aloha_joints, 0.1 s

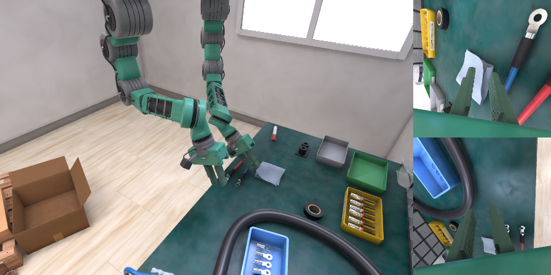R joints 13 -46 56 95 158 97 45, 416 -300 899, 42 3 -91, -90 -5 -42, 24. L joints -50 -24 45 64 119 71 -44, 436 -62 804, 73 3 -68, -68 -4 -73, 24. Torso joints 340. Base. Camera 677 -754 1439, -47 67 -57, 81 59 3
[-0.867, -0.411, 0.782, 1.122, 2.071, 1.235, -0.762, 0.23, 0.224, -0.799, 0.970, 1.662, 2.751, 1.696, 0.780, 0.23, 0.340, 0.000, 0.000, 0.000]

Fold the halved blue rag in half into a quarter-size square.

[-0.887, -0.447, 0.819, 1.163, 2.054, 1.321, -0.772, 0.60, 0.224, -0.787, 0.947, 1.665, 2.756, 1.684, 0.784, 0.23, 0.345, 0.000, 0.000, 0.000]
